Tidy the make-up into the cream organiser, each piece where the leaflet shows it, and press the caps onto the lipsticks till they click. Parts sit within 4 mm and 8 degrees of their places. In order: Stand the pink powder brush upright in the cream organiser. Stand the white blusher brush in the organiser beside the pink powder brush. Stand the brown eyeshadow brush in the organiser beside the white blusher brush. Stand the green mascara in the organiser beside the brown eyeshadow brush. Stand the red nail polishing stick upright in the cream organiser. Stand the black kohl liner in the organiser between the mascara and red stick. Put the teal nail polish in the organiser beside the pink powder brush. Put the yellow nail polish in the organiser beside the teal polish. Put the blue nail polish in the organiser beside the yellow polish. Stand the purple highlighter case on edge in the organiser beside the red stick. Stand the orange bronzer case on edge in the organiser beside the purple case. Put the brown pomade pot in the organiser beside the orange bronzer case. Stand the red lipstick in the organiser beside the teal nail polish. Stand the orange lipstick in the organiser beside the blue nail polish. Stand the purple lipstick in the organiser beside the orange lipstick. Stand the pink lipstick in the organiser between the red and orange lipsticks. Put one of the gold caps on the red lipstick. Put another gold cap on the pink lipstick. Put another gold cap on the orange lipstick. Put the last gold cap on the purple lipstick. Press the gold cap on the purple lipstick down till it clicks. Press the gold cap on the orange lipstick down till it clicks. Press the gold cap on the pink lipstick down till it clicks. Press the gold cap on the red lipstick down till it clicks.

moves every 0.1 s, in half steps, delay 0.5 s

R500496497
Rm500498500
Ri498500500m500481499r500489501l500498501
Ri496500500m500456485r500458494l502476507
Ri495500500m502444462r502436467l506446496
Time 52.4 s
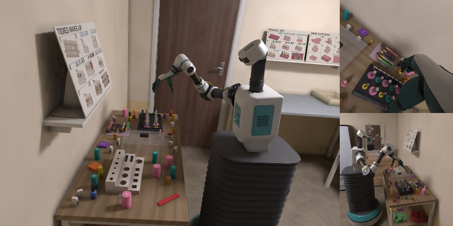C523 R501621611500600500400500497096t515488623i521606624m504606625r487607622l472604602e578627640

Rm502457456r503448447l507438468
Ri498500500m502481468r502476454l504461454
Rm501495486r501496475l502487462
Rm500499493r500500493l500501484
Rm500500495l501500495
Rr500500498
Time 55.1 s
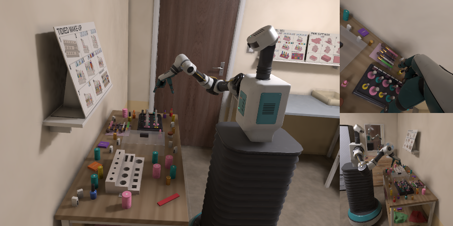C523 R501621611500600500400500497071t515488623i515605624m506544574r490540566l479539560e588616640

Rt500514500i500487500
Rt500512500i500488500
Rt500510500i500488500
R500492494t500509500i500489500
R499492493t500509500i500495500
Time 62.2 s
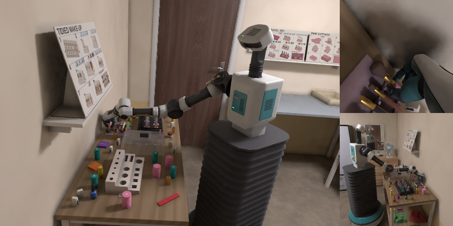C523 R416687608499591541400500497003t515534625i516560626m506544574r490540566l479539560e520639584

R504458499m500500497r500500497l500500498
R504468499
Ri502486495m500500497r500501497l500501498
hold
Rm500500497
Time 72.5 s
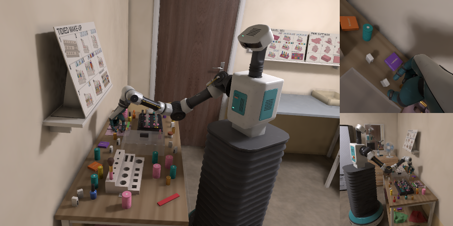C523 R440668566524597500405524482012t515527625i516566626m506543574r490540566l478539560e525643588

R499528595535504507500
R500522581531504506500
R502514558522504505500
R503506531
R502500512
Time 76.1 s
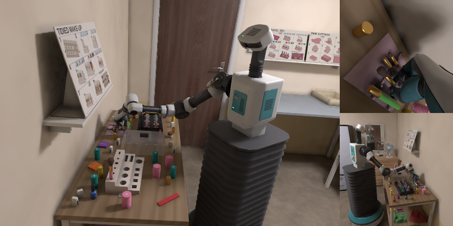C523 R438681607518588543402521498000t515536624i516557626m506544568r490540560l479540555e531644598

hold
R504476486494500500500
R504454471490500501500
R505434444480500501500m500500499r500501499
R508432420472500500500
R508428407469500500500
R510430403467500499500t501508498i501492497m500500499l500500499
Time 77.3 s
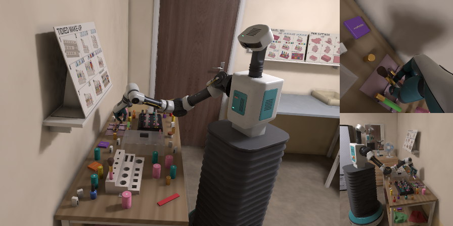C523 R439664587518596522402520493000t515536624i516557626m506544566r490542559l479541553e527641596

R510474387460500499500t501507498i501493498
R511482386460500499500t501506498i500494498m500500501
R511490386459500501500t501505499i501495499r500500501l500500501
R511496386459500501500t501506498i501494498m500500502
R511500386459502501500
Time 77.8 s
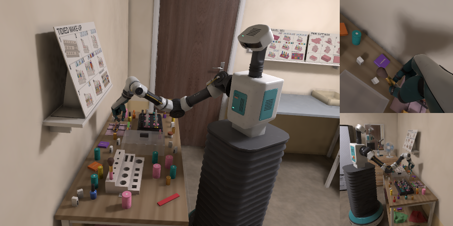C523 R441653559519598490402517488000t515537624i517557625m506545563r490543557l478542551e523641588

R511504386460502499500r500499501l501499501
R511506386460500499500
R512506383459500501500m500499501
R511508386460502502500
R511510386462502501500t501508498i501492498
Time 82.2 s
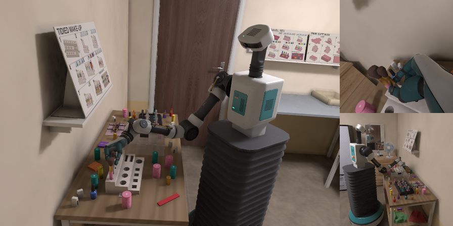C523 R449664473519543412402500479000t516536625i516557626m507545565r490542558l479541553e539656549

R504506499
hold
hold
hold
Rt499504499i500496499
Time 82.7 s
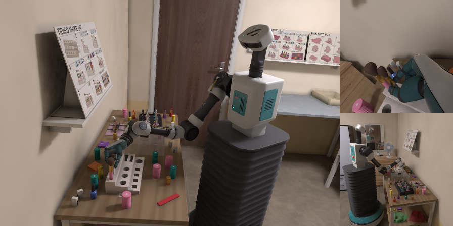C523 R449668473519543412402500479000t516536625i516557626m507545565r490542558l479541553e539656550

Rt500501500i500499500
Rt500499500i500501500
Rt500497500i500503500
Rt500495500i500505500
Rt500494500i499506500m500499503r500498503l500499502
Rt499496500i499504500m500499505r500498504l500500503
Rm500501504r500499503l500499503
Rm500501504r500500502l500500503
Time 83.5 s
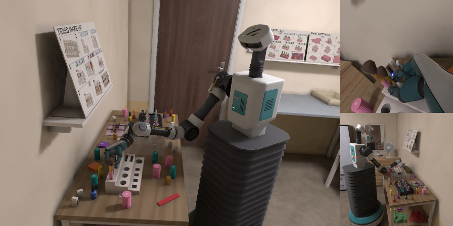C523 R449669473519543412402500479001t516535625i516558626m507545565r490542558l479541553e540656550

Rm500500502r500500502
R501492502m499500502r500500502
R499476514m499500502r500500502l500500502
R496460532503500500500r500500502
R490464563514500501500r500500502
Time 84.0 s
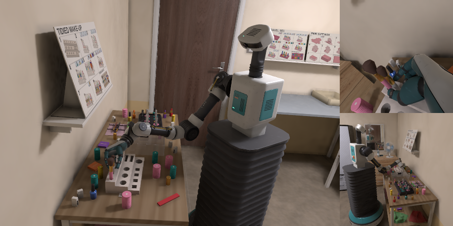C523 R449669473519543412402500479010t515529625i515564626m507544570r490541562l478540556e540656550

R485480591527500501500m500499501l501500501
R482496609536500499500l501499501
R482504609538500499500
R482506609540498501500
R483506608540498501500
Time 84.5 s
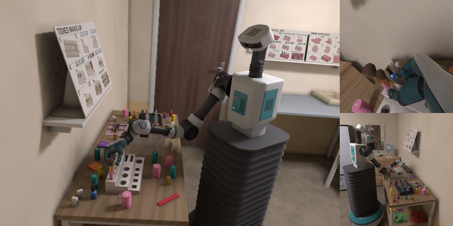C523 R448665476519544412402500479010t515529625i515565626m506544573r490541564l478540558e539656552

R482506609540498501500
R482508606540500501500
R481508608540500501500
R483508608540500498500
R483508608540500498500
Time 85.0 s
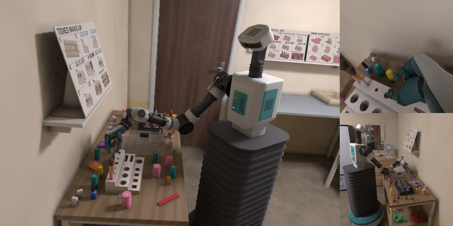C523 R443665502519567428402506480010t515529625i515565626m506543574r490541566l479539560e533654566

R483508608540498501500
R482508606540498501500
R481510608540500501500
R482510606540500501500
R482510606540500501500
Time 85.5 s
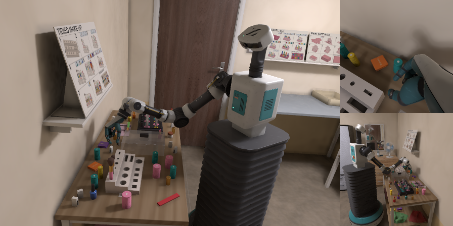C523 R438669530519587454402512483010t515529625i515565626m506543574r490541566l479539560e528649577

R483510608541500499500
R482512606541500499500
R482512606540498501500
R483512608541498502500
R484512605540500501500
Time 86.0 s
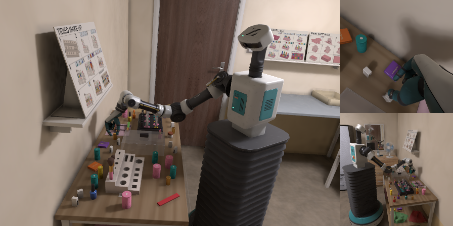C523 R433673559519597486402517487010t515529625i515565626m506543574r490541566l479539560e524643583

R484512599538500502500
R487510584533500501500
R490506563525498502500
R496502535514500501500
hold
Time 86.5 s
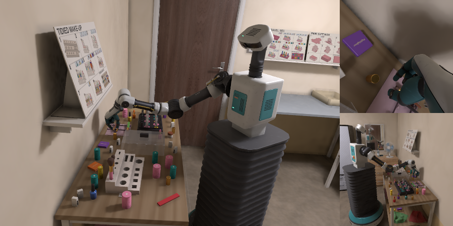C523 R427677590519596523402521494010t515529625i515565626m506543574r490541566l479539560e520638585

hold
hold
hold
R503516497501498502500t500503499i500497499
R502536496
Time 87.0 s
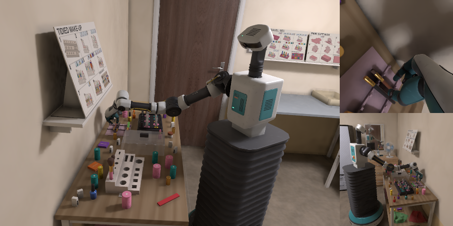C523 R423679607519589542402521498010t515529625i515565626m506543574r490541566l479539560e518635584

R503544497t500502500i500498500
R503530497
R504514499
R504504499
hold
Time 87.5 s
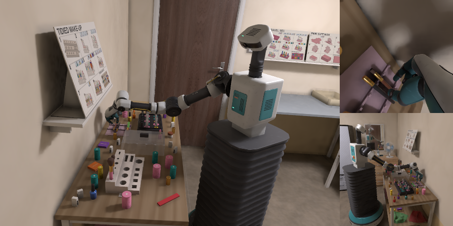C523 R423682607518589543402521498008t515530624i515563625m506543574r490541566l479539560e518636583

hold
hold
hold
Rt500506500i501494500
hold
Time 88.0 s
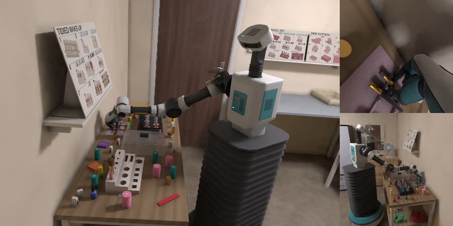C523 R423688607518589543402520498006t515532625i515562626m506543574r490541566l479539560e518636582

Rt500506500i501494500
Rt500506499i501492499
Rt500502499i501494499
Rt500506498i501492497l500500499
Rt501511496i502488495m500500497r500500497l500500497
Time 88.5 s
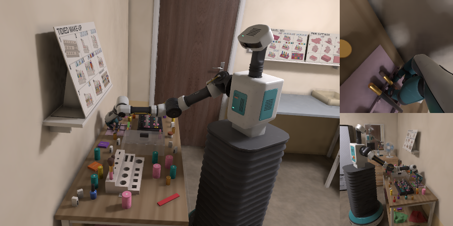C523 R423688607517589543402520498003t515534625i516561626m506543574r490541566l479539560e518636582

Rt502515495i502486494l501500497
R504488499t502511497i502491497m500500497r500500497
R504472499t501507498i501494498m500500497r500500497l501501497
R503458500m500500497
R503456500m500500497r500500497
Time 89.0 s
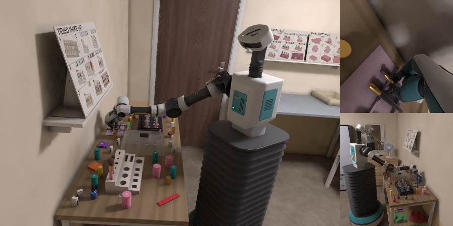C523 R423688607518589543402520498000t515537625i516556626m506543574r490541566l479539559e518636582

R502466499m500500497r500501498l500501498
hold
hold
R504496499
hold
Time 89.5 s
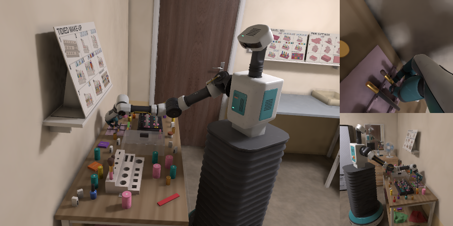C523 R423683607518589543402521498000t515538625i516557626m506544569r490540561l479540555e518636583

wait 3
R505474488496500501500
R509454474490500501500
R513436450482500500500
R517432431473502499500t501508498i501492498m500500499r500501499
R519430416469502500500t502509497i502491497m500501498l500500499
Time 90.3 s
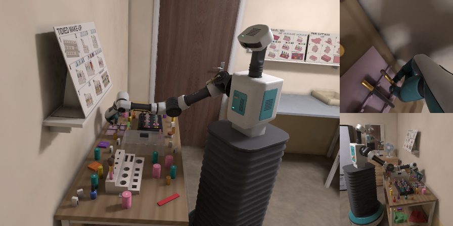C523 R423681607518589543402521498000t515538625i516557626m506544567r490541559l479541553e518636584

R520430412467500499500t502510496i502489496r500501498
R522434408466500500500t502512496i502488496m500501498l500501498
R522438405463500500500t502513495i502487495m500500498r499501498
R523446400463500500500t502514495
R523456400462500498500
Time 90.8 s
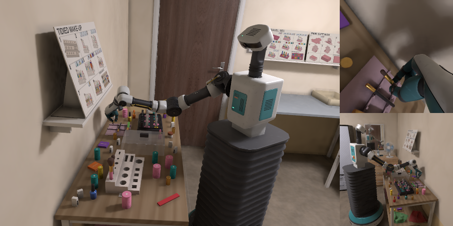C523 R426669596518594530402520496000t515538625i516557626m506544566r490542559l479541553e518636586

R522464395460500499500t502511497i501489496
R523474397460502499500t502512496i501487495
R523482394460502499500t502511496i501489496
R525490393459500501500t502513496i502488496
R525496393459500501500t502514495i502487495
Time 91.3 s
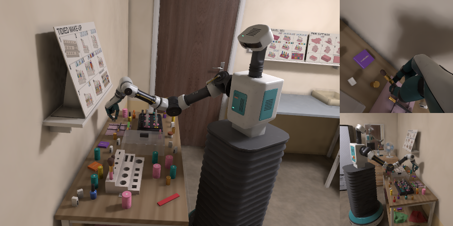C523 R431655571518598502402518490000t515538624i517556626m506545563r490543556l478542551e518636585

R525500393457500499500
R523502394459500501500
R522504393459500501500
R525506393459502501500
R525508393460502499500t502509497i502491497
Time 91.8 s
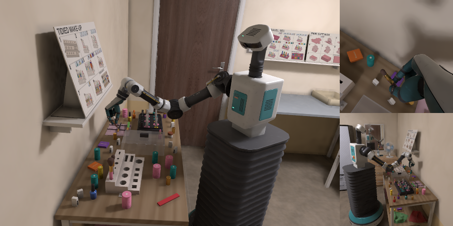C523 R436650544518593468402513485000t515538624i516556626m506545563r490543556l478542551e521641581

R525512393460500499500t502510497i502489497
R524514391459500501500t502509497i502490497
R523516394460500502500t501508498i501491497
R523514400462502501500t501510497i501490496
R520512415469502500500t501511497i501489496
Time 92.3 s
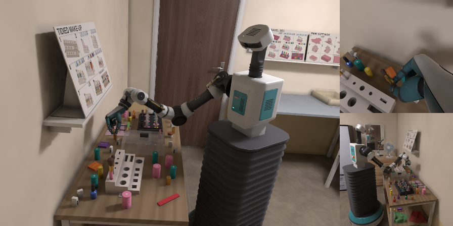C523 R442652516518576438402508482000t515538624i516556626m506545563r490543556l478542551e528649573

R517508436477502501500t502513496i502488496
R509502464487500500500t502509497i501492497
Rt502506498i501494498m500500501l500500501
R502496499m500500502r500499501
Rl501499502
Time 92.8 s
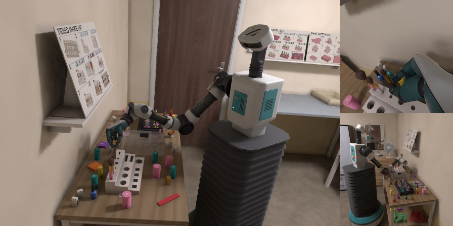C523 R447654492518554418402502480000t515537625i516556626m506545563r490543556l478542551e535655562

Rt501507498r500499502
R504498499498500504500
R506502500496500511500
R505506503496500511500
R505508503
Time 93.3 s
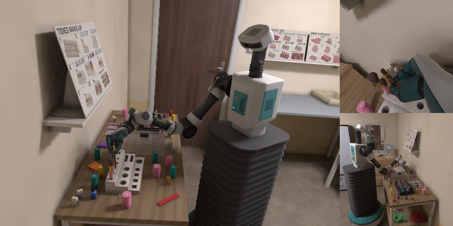C523 R449656483518545412402501480000t516537624i516557626m506545564r490542557l478542552e538656557

R503506500
R502510499
R502510499
R503510500
R504508499
